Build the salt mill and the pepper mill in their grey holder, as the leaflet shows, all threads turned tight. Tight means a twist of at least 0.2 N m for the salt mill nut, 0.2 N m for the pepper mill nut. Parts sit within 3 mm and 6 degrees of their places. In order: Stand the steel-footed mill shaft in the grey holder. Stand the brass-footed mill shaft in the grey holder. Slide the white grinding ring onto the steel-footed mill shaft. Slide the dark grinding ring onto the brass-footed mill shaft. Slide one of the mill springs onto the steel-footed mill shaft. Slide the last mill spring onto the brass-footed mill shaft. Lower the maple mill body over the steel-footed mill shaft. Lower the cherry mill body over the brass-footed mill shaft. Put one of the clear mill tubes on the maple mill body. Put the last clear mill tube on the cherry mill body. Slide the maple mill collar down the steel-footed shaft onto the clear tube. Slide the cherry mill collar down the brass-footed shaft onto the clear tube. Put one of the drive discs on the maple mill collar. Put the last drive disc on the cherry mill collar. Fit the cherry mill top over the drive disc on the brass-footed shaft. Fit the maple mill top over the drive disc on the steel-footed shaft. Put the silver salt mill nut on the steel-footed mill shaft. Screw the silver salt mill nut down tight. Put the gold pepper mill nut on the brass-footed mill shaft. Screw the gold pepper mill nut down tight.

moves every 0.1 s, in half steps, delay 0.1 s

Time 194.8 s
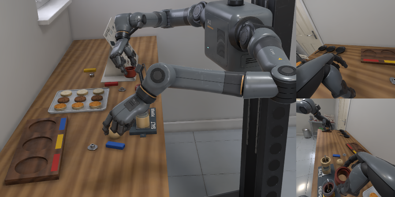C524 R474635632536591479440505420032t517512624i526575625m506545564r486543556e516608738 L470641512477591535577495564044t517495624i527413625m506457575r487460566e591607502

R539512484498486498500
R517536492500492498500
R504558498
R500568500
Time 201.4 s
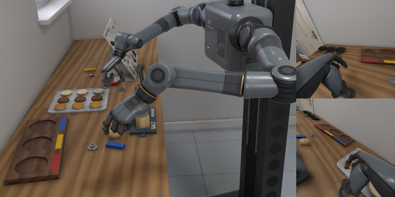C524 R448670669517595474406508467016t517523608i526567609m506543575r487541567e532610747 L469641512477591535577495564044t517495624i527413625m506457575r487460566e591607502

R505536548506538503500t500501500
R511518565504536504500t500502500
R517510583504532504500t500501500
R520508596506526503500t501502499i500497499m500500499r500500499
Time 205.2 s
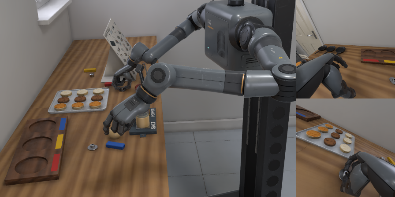C524 R454689704501598479401503513005t517531607i525561609m506544575r487540567e555614751 L470641512477591535577495564044t517495624i527413625m506457575r487460566e591606502

Rt500501499i499494498m500500497r500500497
Rt501505497i500492496
Rm500500497r500500497
Rt501508498i499492497m500500497r500500497
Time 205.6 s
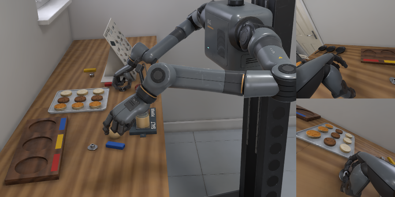C524 R454689704501598479401503513003t517531606i525558608m506544572r487540564e555614751 L470641512477591535577495564044t517495624i527413625m506457575r487460566e591606502

Rm500500497r500500497
Rm500500497r500500497
Rm500500497r500500497
Rt501505498i499495497m500500497
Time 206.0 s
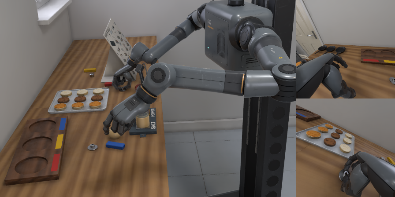C524 R454689704501598479401503513003t517532607i525558609m506544568r487540560e555614751 L470641512477591535577495564044t517495624i527413625m506457575r487460566e591606502

Rt501502499i500497498m500500497r500501497
R502498500t501503499i499496498m500500497
R500492500t501503499m500501498r500501499
R499478494500498500500i500497498r500501500
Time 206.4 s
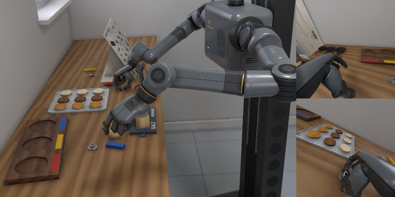C524 R454688704501598479401504513004t517531607i525558609m506544565r487541557e555614751 L470641512477591535577495564044t517495624i527413625m506457575r487460566e591606502

R500466484500494500500
R500460458500486500500e481468506
R499456432500480500500e468470503
R497454414500474500500
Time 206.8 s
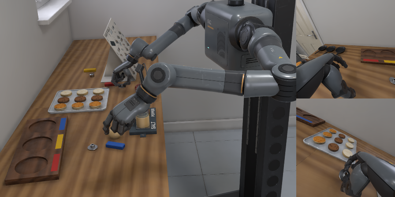C524 R454680696502598479400503504004t517531607i525558609m506545564r487542558e551608752 L470641512477591535577495564044t517495624i527413625m506457575r487460566e591606502

R498456404500470500500
R498456400500470500500t501504499i499496498
R499454398500470500500t501503499
R500454400498468500500t501504499
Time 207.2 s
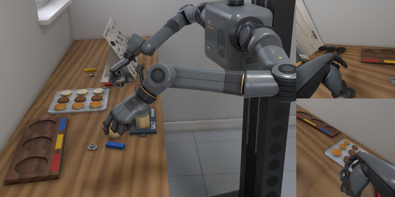C524 R454670675507598481402503482004t517531607i525558609m506545564r487542558e540607750 L470641512477591535577495564044t517495624i527413625m506457575r487460566e591606502

R500456400498468498500t501505498i499495497m500500499r500501499
R499456398500470498500t501506498i499494497
R497456398500470500500i499493497
R498456400498468500500i499494497
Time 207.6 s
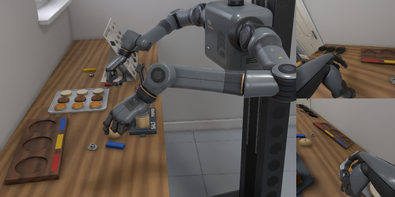C524 R454661653512598483409504460004t517532607i525558609m506545564r486543557e526612743 L470641512477591535577495564044t517495624i527413625m506457575r487460566e591606502

R500456401498470500500i500493496
R500454400498470500500i500494496
R502454399500470500500t501502500i500496498
R512456402500470500500
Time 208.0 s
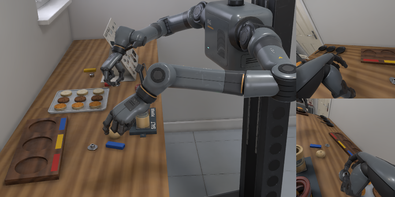C524 R454652631515598486420504440004t517531607i525558609m506545564r486543557e511617731 L470641512477591535577495564044t517495624i527413625m506457575r487460566e591606502

R524460407498468500500m500500501
R546464419498470500500t501503499r500499501
R563466425500470500500
R571468430500470500500
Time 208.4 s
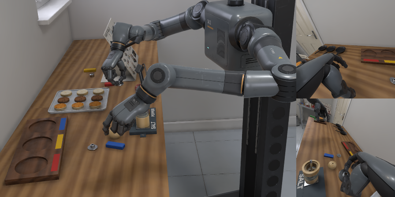C524 R463644613518598490436504423004t517531608i525558609m506545564r487542557e501618719 L470641512477591535577495564044t517495624i527413625m506457575r487460566e591606502

R570472434498472500500
R555486448498480500500
R535502468500486500500
R516508484
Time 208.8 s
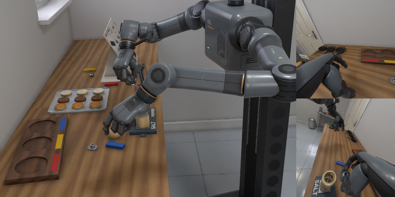C524 R475641601519598493450504414004t517531608i525558609m506545564r487542558e497619711 L470641512477591535577495564044t517495624i527413625m506457575r487460566e591606502

R506510497
hold
R500502500
hold
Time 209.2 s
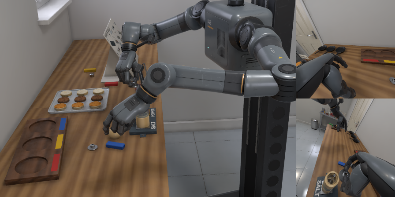C524 R476642601519598493450504413004t517531608i525558609m506545564r487542558e497620711 L470641512477591535577495564044t517495624i527413625m506457575r487460566e591606502

R500500500
hold
hold
R506502499
R512506495498500502500
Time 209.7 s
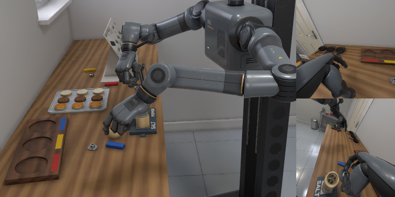C524 R476642601519598493450504413004t517531608i525558609m506545564r487542558e497620711 L470641512477591535577495564044t517495624i527413625m506457575r487460566e591606502

R519510492
R523510492496500504500
R523512492
R519512492498500502500
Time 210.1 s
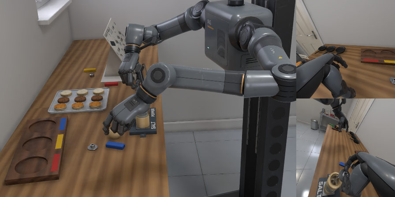C524 R480644599517598491450501413004t517531608i525558609m506545564r487542558e498622711 L470641512477591535577495564044t517495624i527413625m506457575r487460566e591606502

R512510495498500502500
R506512497
R502510500
R500510500
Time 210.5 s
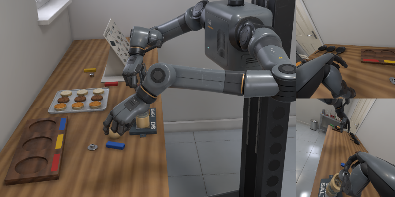C524 R482647598516598490450499413004t517531607i525558609m506545564r487542558e499624711 L470641512477591535577495564044t517495624i527413625m506457575r487460566e591606502

R500508500
R500506500
hold
hold
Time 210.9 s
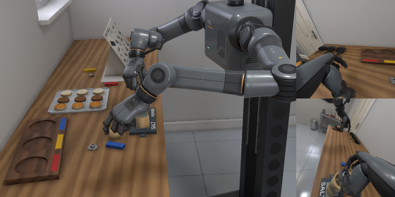C524 R482648598516598490450499413004t517531607i525558609m506545564r487542558e499624711 L470641512477591535577495564044t517495624i527413625m506457575r487460566e591606502

hold
R500508500
R500518500
R498526500
R498532498
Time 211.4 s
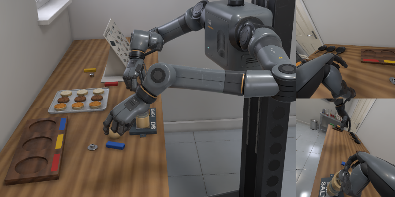C524 R482651598516598490450499413004t517531607i525558609m506545564r487542558e500626711 L470641512477591535577495564044t517495624i527413625m506457575r487460566e591606502

R500528498
R500520500
R500512500
R500510500
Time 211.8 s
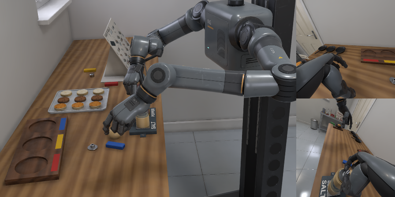C524 R482656598516598490450499413004t517531607i525558609m506545564r487542558e502628712 L470641512477591535577495564044t517495624i527413625m506457575r487460566e591606502

R500508500
R498506500
R500504500
Rt501505499
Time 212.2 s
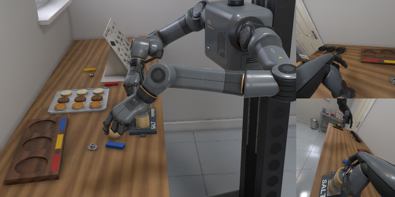C524 R482657598516598490450499413004t517531607i525558609m506545564r487542558e502628712 L470641512476591535577495564044t517495624i527413625m506457575r487460566e591606502

Rt501505498i500495497r500501499
Rt501506498m500500499
Rt501507498i499494497
Lt500502500i500497500
Lt500507500i501491501
Ri499494496 Lt500513499i501486500
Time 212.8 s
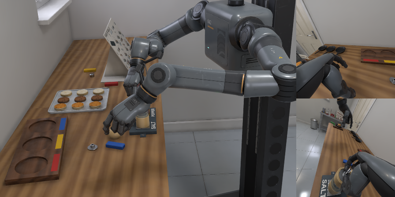C524 R482657598516598490450499413004t517531607i525558609m506545564r486543557e502628712 L470641512477591535577495564046t517496624i527411625m506457575r487460566e591606502

Lt500515498i501486498
Lt500511498
hold
hold
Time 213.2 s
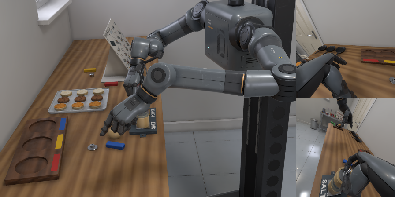C524 R482657598516598490450499413004t517531607i525558609m506545564r486543557e502628712 L470641512477591535577495564068t517512622i529398625m506457575r487460566e591606502

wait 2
Ri499493496
Rt501506498i500494497 L498502500t500491502i500501500
R498504500t501502499i500498499 L489510511498506498500t500486502i499506500
Rt500499500i500501500 L479522526496512498500t500484498i499510500
L463538546492522499500t500487494i499509499
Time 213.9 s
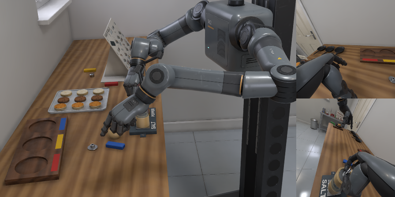C524 R482657598516598490450499413005t517530607i525558609m506545564r486543557e502628712 L467645516479591535581496559048t517497622i528408626m506457575r487460566e588608502

Rt500498500i500502500 L450552562490530499500t500489487i499509493
Rt500497501i500503500 L443560570490534497500t500489486i499511487
Rt500494501i501507500m500500501r500500501 L441560572490534497500t500490490i499511485
R498492500t500494501i501508500m500499505r500499505 L441560574490534497500t500489496i499510490
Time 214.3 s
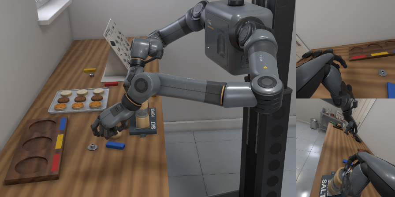C524 R482657598516598490450499413009t518528607i525562609m506545564r486543557e502628712 L457656529489594532592497540029t517484609i527421613m506457575r487460566e574617506

R496478502i500505500m500500506 L443560574490534497500i499510496
R492450503t500499500m500500506r500499505 L443558574490534499500
R491428507500502500500t500502500m500500506r500499505 L443558574490534499500i500505500
R482428520500508500500t500503500m500499505r500499504 L445558572490534499500i500504500
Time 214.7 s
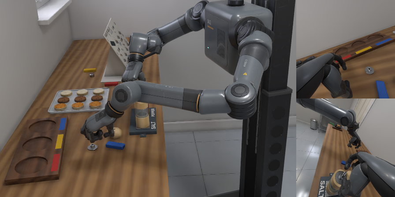C524 R480648599516598490450499414015t518524607i526567609m506544571r487541563e499624711 L444669545499596526599497515016t517477608i526431609m506457575r487460566e557624514

R470446537500518500500r500499503 L449556566490532499500
R458472557500528498500e513474543 L461548552492524499500t501498500i500502500
R449494572500536498500 L475536535496514500500t501501499
R446504578500538498500 L490522517498506500500t501498499i500504499m500500498r500500499
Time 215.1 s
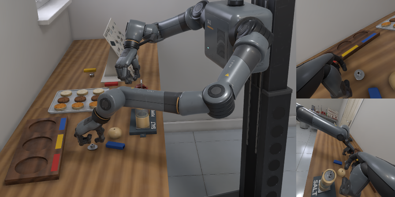C524 R471641610514598487434500425012t518526607i526567609m506543574r487540566e502619720 L436680556504598521600497496014t518475608i526433609m506457575r487460567e546626523

R446506578502538498500 L498510504t500499500i500501500m500499500r500500501
R444506578502540500500 L500504498t500497500i500503499m500500499r500500499
R444506578500540500500 Lt499499500i500498500m500500501r500500501
R444506578500540498500
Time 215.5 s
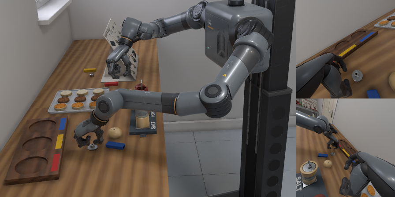C524 R459642627511598483415500447012t517526607i526567609m506543574r487540566e510616730 L435681556504598520600496496011t518474607i526436608m506456574r487460566e545627524

R446506578502538498500
R444506580502538500500
R444504578500540500500
R446506576500540498500
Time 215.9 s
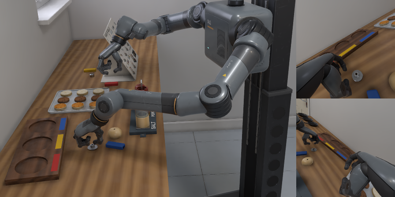C524 R447643644507598480403502474012t517526607i526567609m506543574r487540566e515614736 L435681557504598520600496496012t517474607i526434609m506456575r487460567e545627524

R446506578502540498500
R444506578502540500500
R446506578502538500500e507490507
R448506576500538500500e505488506
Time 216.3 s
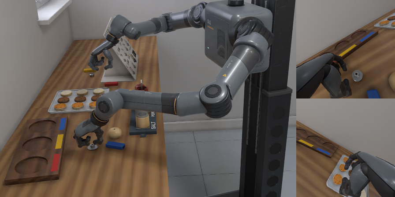C524 R435644661502598479400503503012t517526607i526567609m506543574r487540566e518612738 L435681557504598520600497496012t517474607i526434609m506456575r487460567e545627524

R451506571500536500500
R461504554502528500500
R473502535502518500500
R488502515500510500500
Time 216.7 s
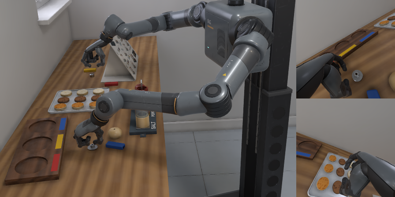C524 R426645673498598479403503524012t517526607i526567609m506543574r487540566e518611738 L435681557504598520600496496012t517474607i526434609m506456575r487460567e545627524

R496500504
hold
hold
L501504508
L502510518
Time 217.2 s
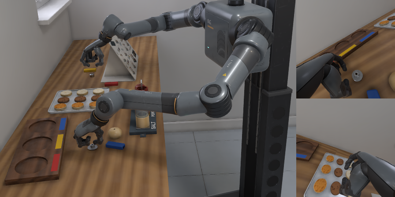C524 R425645674498598479403503526012t517526607i526567609m506543574r487540566e518611738 L435681557504598520600497496012t517474607i526434609m506456575r487460567e545627525

L503518528
L503522532
L502526524
L504526516
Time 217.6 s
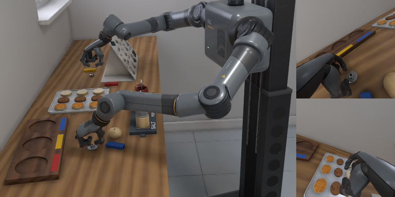C524 R425645674498598479403503526012t517526607i526567609m506543574r487540566e518611738 L436685563504598520600497496012t517474607i526434609m506456575r487460567e544630527

L503520508
L500512504
L500506500
L500502500
